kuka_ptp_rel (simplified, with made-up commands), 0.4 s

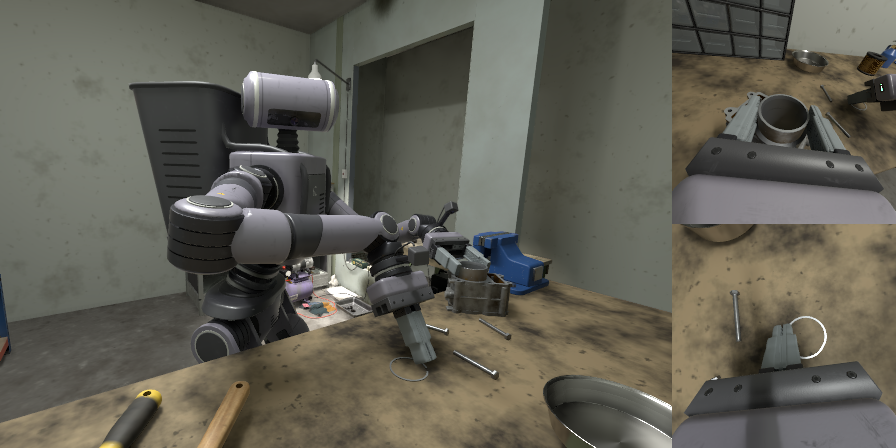R joints 67 77 -77 127 -136 90 98, 418 -418 18, 41 -43 -81, -73 -68 -1, 1. L joints 49 1 -52 83 -132 37 -8, 532 -162 93, 45 -86 -26, -89 -46 0, 66. Torso joints 339. Camera 361 -907 297, -17 97 -17, 98 18 3

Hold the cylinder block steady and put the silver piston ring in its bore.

R: PTP_REL {A1 1.82, A2 4.70, A3 2.96, A4 1.59, A5 6.37, A6 -6.39, A7 -7.85}
R: GRIP(2.6)
L: PTP_REL {A1 -0.06, A2 0.09, A3 0.02, A4 0.16, A5 -0.02, A6 0.01, A7 0.03}
L: GRIP(55.6)
